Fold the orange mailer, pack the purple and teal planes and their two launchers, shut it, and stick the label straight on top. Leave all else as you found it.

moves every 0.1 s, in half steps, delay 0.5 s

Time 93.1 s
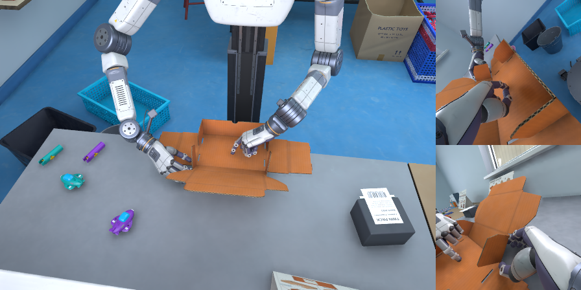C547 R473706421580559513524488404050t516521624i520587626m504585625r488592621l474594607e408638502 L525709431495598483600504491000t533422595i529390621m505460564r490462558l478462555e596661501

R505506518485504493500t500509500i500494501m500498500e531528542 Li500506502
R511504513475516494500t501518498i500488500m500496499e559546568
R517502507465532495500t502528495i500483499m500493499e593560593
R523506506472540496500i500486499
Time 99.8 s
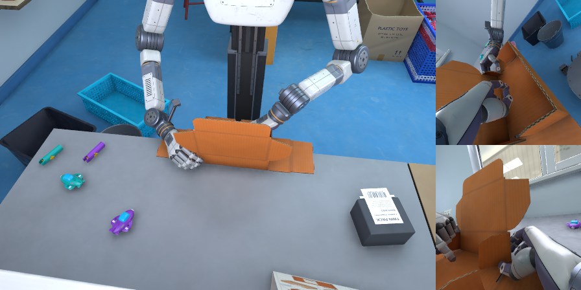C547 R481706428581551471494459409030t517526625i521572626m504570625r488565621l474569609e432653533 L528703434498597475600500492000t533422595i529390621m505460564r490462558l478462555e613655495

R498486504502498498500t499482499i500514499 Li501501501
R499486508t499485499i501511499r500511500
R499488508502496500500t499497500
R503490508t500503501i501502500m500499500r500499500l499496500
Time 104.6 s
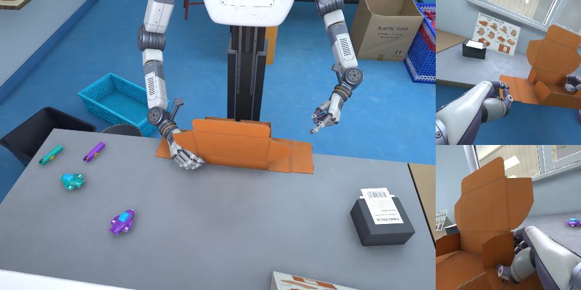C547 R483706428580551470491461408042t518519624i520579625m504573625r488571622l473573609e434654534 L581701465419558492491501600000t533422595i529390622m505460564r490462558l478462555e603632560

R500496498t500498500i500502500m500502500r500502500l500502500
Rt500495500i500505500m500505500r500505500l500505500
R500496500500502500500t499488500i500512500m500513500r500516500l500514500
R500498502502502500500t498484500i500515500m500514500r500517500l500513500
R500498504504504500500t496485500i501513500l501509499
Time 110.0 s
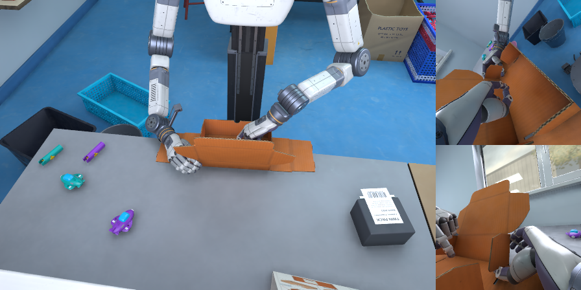C547 R481706423580546461491446416052t524515624i520585625m504579625r488576622l472579609e443658530 L527699430498597475600500493000t533422595i529390622m505460564r490462558l478462555e613654490

Rt492485500i501509500m500514500r500516500l500514498 L505544512
R498500500t492492500i500502500m500507500r500510500l500508500 L503544512500494500500e494506525
R498500500t491479500i500513500m500514500r500515500l500513497 L503536510e494506523
R498502502500498502500t489484499i501503500m500502500r500503500l500503499 L502526506500496500500
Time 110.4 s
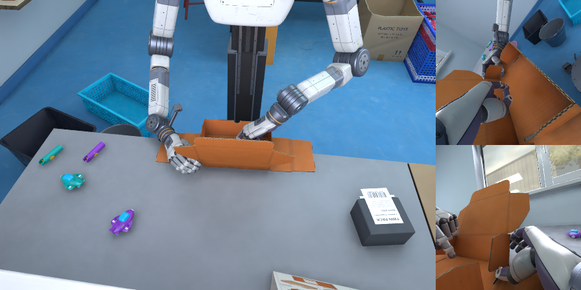C547 R481706423580546461491446416052t524515624i520585625m504579625r488576622l472579609e443658530 L526700429498596473600500493000t533422595i529390622m505460564r490462558l478462555e612655490

R496502502504492504500t488475497i501510500m500511500r500511500l500510496 L502518504
R494502500510486505500t485472495i502509499m500504500r500505499l500504498 L502516502
R492502499514478505500t485467492i502512498m500509500r500509499l500506497 Li502501500
R490504499519474507500t484468490i503512496l500503498
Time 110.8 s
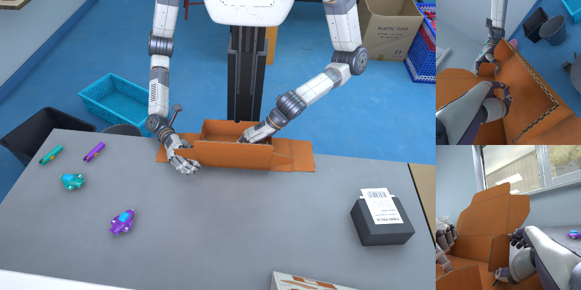C547 R481705423580546461491446417062t523513625i520590625m504589625r487589622l472591609e442658530 L527708431499596474600500496000t533422595i529390622m505460564r490462558l478462555e612655493

R488504499521468508500t483471490i503512496l500502499 Li503502500
R484504497523466510500t483481492i503511496 Li503503501
R482502497523464510500i504509497l500499501 Li503505502
R482502497523464510500t482488494l500500501 Li503505502
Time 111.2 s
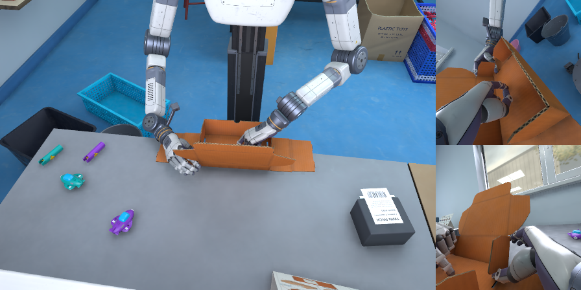C547 R480704423581548467495450414078t523506626i519599626m504599626r487599622l472599605e439657529 L527709432496596474600503497000t533422595i527389621m505460564r490462558l478462555e612655495

R484502495521466508500t480494495i503505498l500501500 Li503506502
R486502495517470507500t488501499i501500500 Li502507503
R490500497512476505500t498512504i499495502m500498500 Li502510504
R492500497510482503500t502521506i498490503m500496500
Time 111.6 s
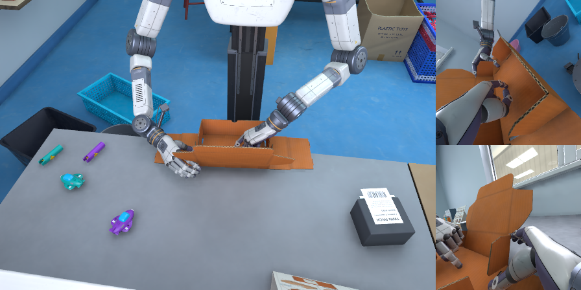C547 R478704423584553488511462408096t522490623i520605624m504603626r487604621l472602603e426652521 L527709432497596474600503497000t533422595i528385619m505460564r490462558l478462555e612655495

Rt504520505i499489503m500495500
R498500498502496502500t503498500i500499500m500502500 Li501510504
Ri500504499 Li501511504
Ri500505499 Li501512504
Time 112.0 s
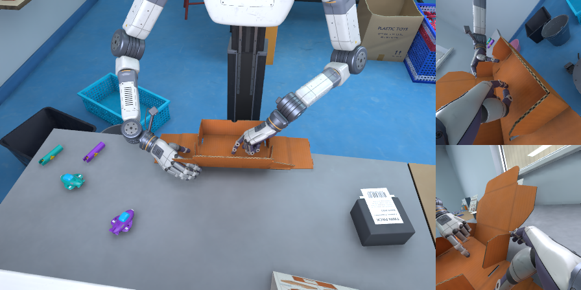C547 R475705424581557516533478408096t511483620i523608623m504603626r487604621l472602603e417647509 L527709432497596474600503497000t533422595i529385619m505460564r490462558l478462555e612655496

Li501513504
Li501514504
hold
R502500500 Li501514505
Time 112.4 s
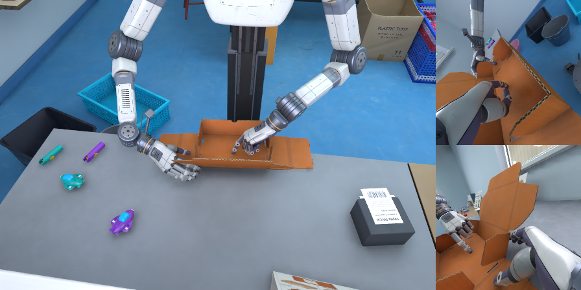C547 R474705424579558522539482410089t515497625i521600626m504601626r487604621l472602603e416645504 L526709432496596474600503497000t533422595i529386620m505460564r490462558l478462555e612655496

hold
R502500500 Li501514505
Li500515505
hold
Ri500499500
R500500498500498500500t500503501r500497500l500498501
R498498496500494500500t500511502i500496501m500498500
R497498492500492500500t500519503i500492502m500495500r500495500l500496502
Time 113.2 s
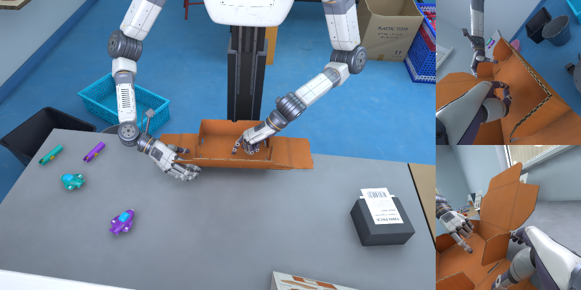C547 R474704424579558522539482410096t515491624i521604625m504603626r487604621l472602603e416645504 L526709432496596474600503497000t533422595i529388621m505460564r490462558l478462555e612655496

R501498492t500529502i500486503m500491500 Li501515504
R503500492t500523500i500488502r500496500l500497502 Li500516504
R505498492t501521497i500488501m500493500r500497500l500498501
R506500494t501507498i500494500r500496500l500497501 Li500518504
R506498494t499479498i501505497m500497500r500494500l500495502
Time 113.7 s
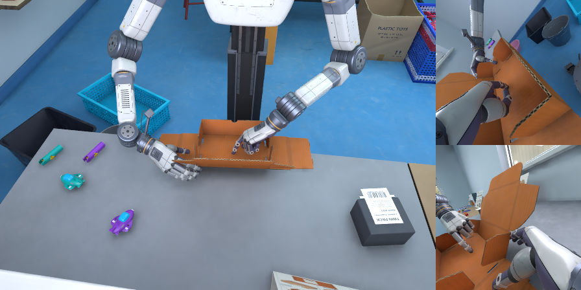C547 R474704423578558524541482411089t515498626i521601626m504602626r487601621l472601604e416645504 L526709432496596474600503497000t533422595i529388621m505460564r490462558l478462555e612655496

R503500492t499478499i501503496m500496500r500492500l500495502
R503498492i501502497 Li500516504
R503498492t500498500i501497499m500495500r500495500l499499500e499496490 Li500515504
R503500492t500501500i500497500e497494490
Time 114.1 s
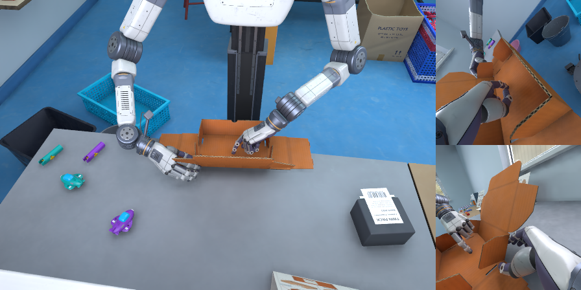C547 R474704422578558525542482411047t516527625i520586628m504593626r488596621l473596607e417645501 L526709432496596474600503497000t533422595i529389621m505460564r490462558l478462555e612655496

R503500492t500504500i500495501m500495500r500495500l500497500e499496490 Li500516504
R503500492t500504500m499500500l499498499e502500494 Li500515504
Rt500512499i500492500m500498499
R502500496t501519498i500489499m500495499l499500499
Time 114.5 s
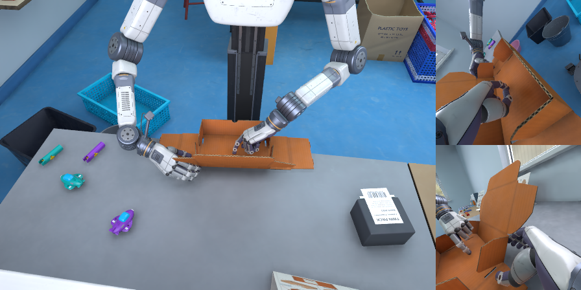C547 R475704421578557525542482411066t515507624i521587624m504588626r488588621l473590609e417645500 L526708432496596474600504497000t533422595i529392621m505460564r490462558l478462555e612655496

Rt500498500i500501500m500498500 Li501514504
Li501513504
R500500504i500508501
R503498512498502498500i500503500
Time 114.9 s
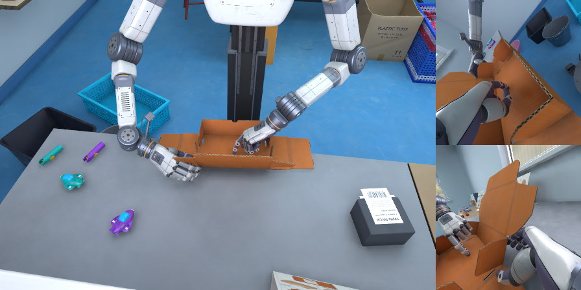C547 R476703420578558525542482411059t515510624i521583625m504584626r488584621l473585610e417645499 L526708432496596474600504497000t533422595i529392622m505460564r490462558l478462555e612655496

R504498520498506496500
R506498526496510496500 Li500513503
R504498526496510494500 Li500512503
R506500524494510494500
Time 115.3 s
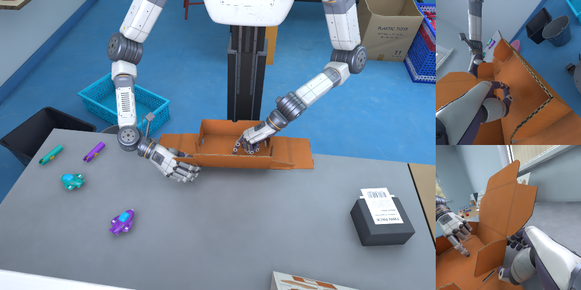C547 R476703419578558525542482411053t515514624i521581625m504582625r488583621l472585609e417645498 L526708432496596474600504497000t533422595i529391622m505460564r490462558l478462555e612655496

R504504520496510494500
R504506520496510496500i500498500
R509504519488518495500i500497500 Li501511503
R519502519473536492500i500496500
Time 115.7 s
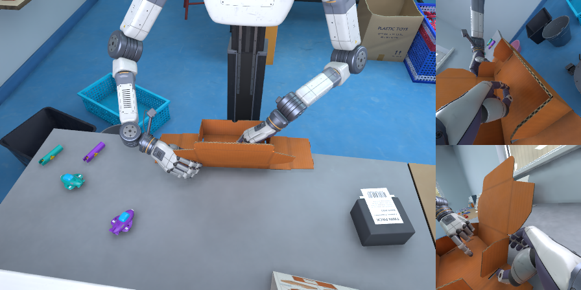C547 R477703423580557521538479410057t515511624i521584625m504582625r488583621l472585609e416645503 L526708432495596474600504497000t533422595i529391622m505460564r490462558l478462555e612655496

R525502518469548492500i500496500
R529506512480548496500i500496501
R522512504492536499500
R514518499500520500500 Li501510503
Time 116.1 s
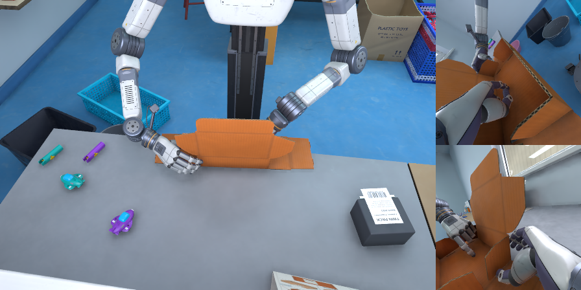C547 R477703427583554513531475408058t515511624i521585625m504582625r488583621l472585609e417646511 L526708432495596474600504497000t533422595i529391622m505460564r490462558l478462555e612655496

R506518500
R502514500
R500512500i501498499 L506514498i501510502
R500510498500502500500t496498500e502502500 L506512494499504492500
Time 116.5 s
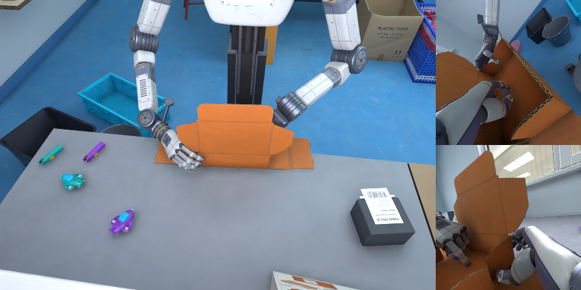C547 R482703428584551481504460409057t515511624i521583626m504583625r488583621l472585609e428652528 L526708432496596474600504497000t533422595i529391622m505460564r490462558l478462555e612655495

R500508498500506500500t495497500e506502506 L505510488499506492500
R500506498500508500500t493496500e511504509 L503510482499508492500i500511503
R498506496498510502500t492496500e517504511 L502510480499508492500i499510503
R498506496498510502500t491495500i499499500 L502512480500508494500
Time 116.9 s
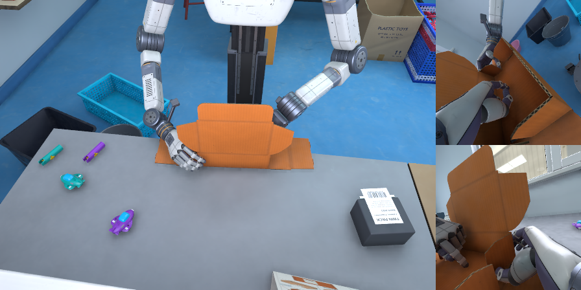C547 R482706428583551476498460408054t518513624i521582626m504583625r488583621l472585609e433654531 L526708432496596474600504497000t533422595i529391622m505460564r490462558l478462555e612655496

R498508496t490496500 L505512482500506494500
R500508496500504500500t489496500
Rt488496500 Li496511504
Rt487496499i500499500
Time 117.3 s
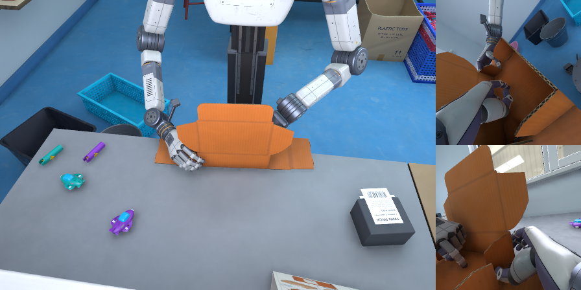C547 R482706428582551474496461408054t519513624i522581625m504583625r488583621l472585609e433654532 L526708431495596474600503494000t533422595i531391621m505460564r490462558l478462555e612655493

hold
Rt486496498i500500501 L506506496497496492500i495510503
Rt486496499 L513474515499482492500
Rt485497499 L523438538504464494500i495509503
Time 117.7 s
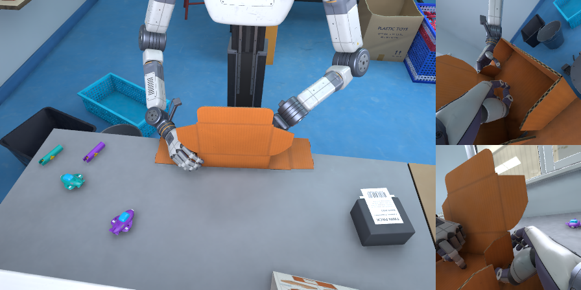C547 R482706428581551471492461408056t519512625i521581625m504583625r488583621l472585609e434654534 L526708429494597475599503489000t533422595i532391621m505460564r490462558l478462555e612655489

Rt484497499i500499500 L546412549512456497500i499499500
R500510500t483498498i501499499 L571414541518456501500i502492498e540480571
Rt493502499i501500499m500499500r500495500l500495500 L595428533524456504500i503491497e555468566
Rt496507500i500498500m500498500 L605448534531456508500e563456567
Rt497506500i500499500 L611472538535454511500
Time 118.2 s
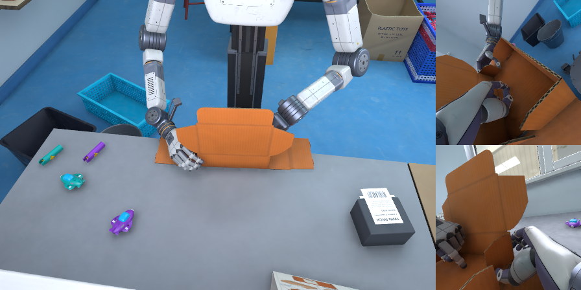C547 R482705428581551471491461408056t519511624i521582626m504583625r488583621l472585609e434654534 L526708429495597475599503490000t533422595i529393622m505460564r490462558l478462555e612655491

Ri500497500m500498500r500497500l500498500 L616492543537450517500
Rm500497500r500497500l500497500 L614506545538448521500e559424592
Rt495500500r500497500 L608512548536448525500e542426597
Rt495499500 L586518548532446530500e514436601
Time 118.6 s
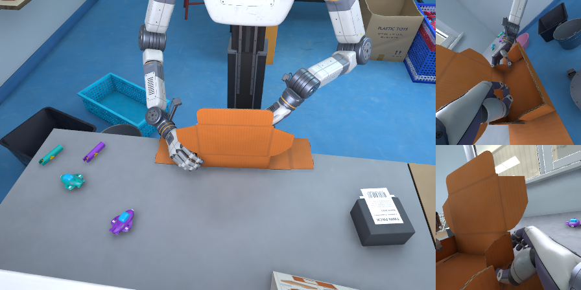C547 R482705428581550471491461408056t518511624i521582625m504582625r488583621l472585609e434654534 L537693438501598483598502517000t533422595i528394623m505460564r490462558l478462555e620651505

L562522547527442536500e488450605
L542526547523440538500e462464605
Rt495498500 L532530546519438539500
Ri500499500 L522530546517438541500
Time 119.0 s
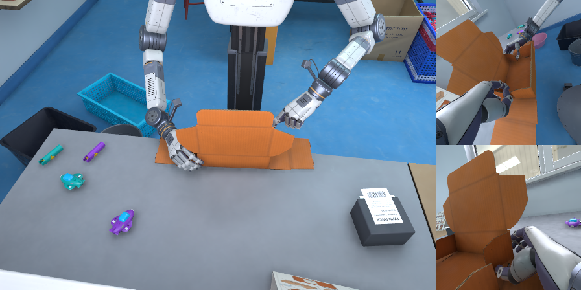C547 R482706428581551471491461408049t520517624i521582625m504580625r488577621l473579609e435654534 L560688448491599508586503552000t533422595i529390621m505460564r490462558l478462555e633638521

L518532547515438541500
L516532549513440541500
L514532549513440541500
L512530547515440541500
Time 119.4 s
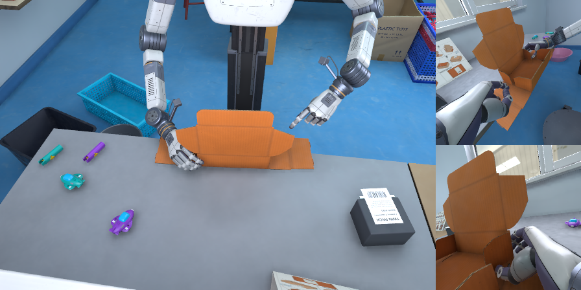C547 R482706428581551470491461409048t520517624i521582625m504578625r488575621l473577609e435654534 L573691457464591518559508580000t533422595i529390621m505460564r490462558l478462555e632628541

L509528545515444539500
L506520532510462527500
L503510514503482512500
hold
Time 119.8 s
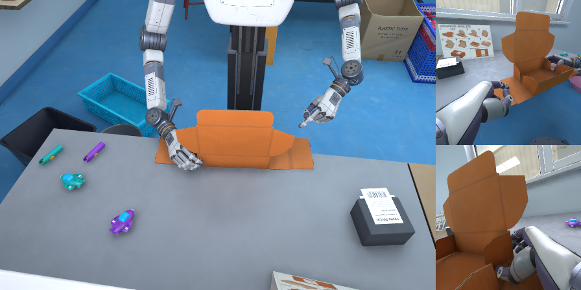C547 R482706428581551470491461409048t520517624i521582625m504578625r488575621l473577609e435654534 L576696466435576506519509598000t533422595i529390621m505460564r490462558l478462555e617625558

hold
hold
Lt500502502i499500500m500500501
Lt499516516i497501501m500501512r500501503l500501501
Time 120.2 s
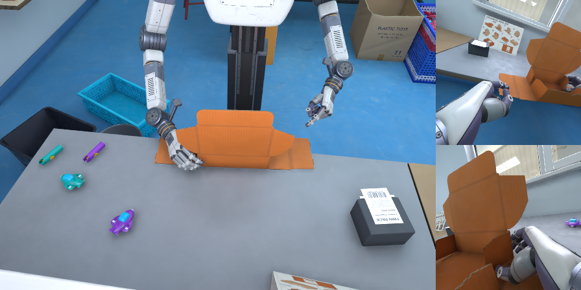C547 R482706428581551470491460409048t520517624i521582625m504578625r488575621l473577609e435654534 L577701474420558485482500598000t533422595i529390621m505460564r490462558l478462555e598625567

Lt494542529i495502502m499490540r500502528l501505514
Lt487567528i494506503m499459556r498480556l500495539
Lt487566514i495504502m498436545r496439557l496460551
Lt488549501i497502501m499446520r498436533l495428530
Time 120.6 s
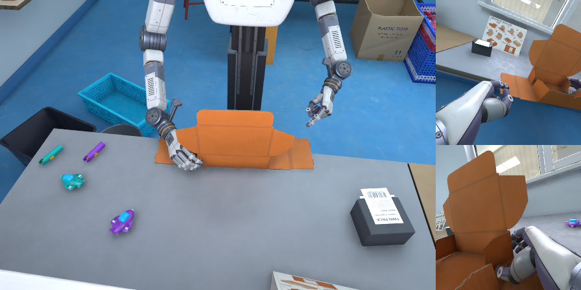C547 R482706428581551470491461409048t520517624i521582625m504578625r488575621l473577609e435654534 L577701474420557484480501598000t533422595i529390621m505460564r490462558l478462555e597625567

Lt493528496m500471503l495444508
Lm500490499r501483498
Lr500490498l499492496
Ll499494497e484506501
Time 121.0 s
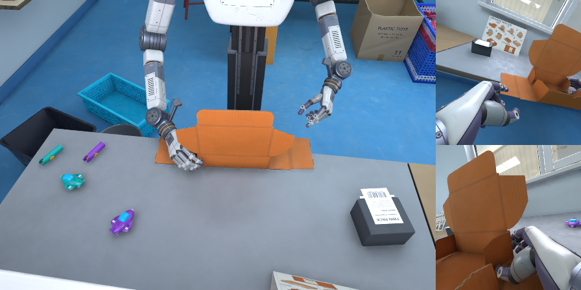C547 R482706428581551470491461409048t520517624i521582625m504578625r488575621l473577609e435654534 L577701474420557484481501598042t525474627i523394624m504438616r489456604l476465585e597625567

Le456516499
L500500498r500499500e429526495
Le417530490
Le415532484
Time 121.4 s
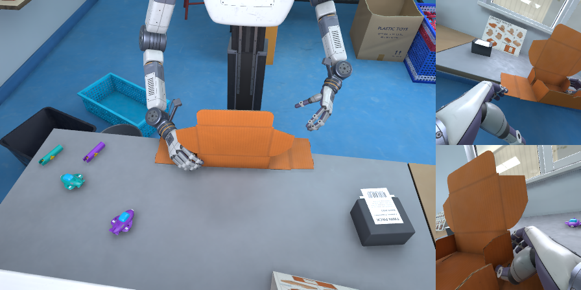C547 R482706428581551470491461409048t520517624i521582625m504578625r488575621l473577609e435654534 L577701474420557484481501598096t516511624i521394624m504396626r488400623l473401605e597625567

Le414534478
Le434526479
hold
L500500500
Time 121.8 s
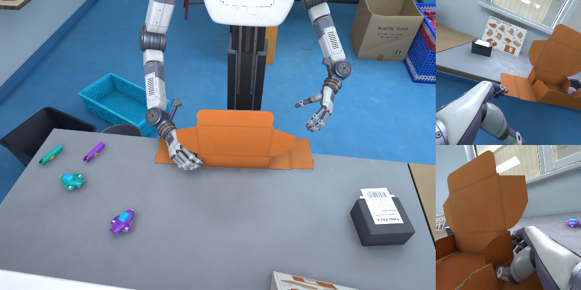C547 R482706428581551470491461409048t520517624i521582625m504578625r488575621l473577609e435654534 L577701474420557484481501598096t515512623i521395624m504394625r488393621l472395602e590627567

hold
hold
hold
L500516498t500498501i500502501m500502500r500502500l500502501e514504497
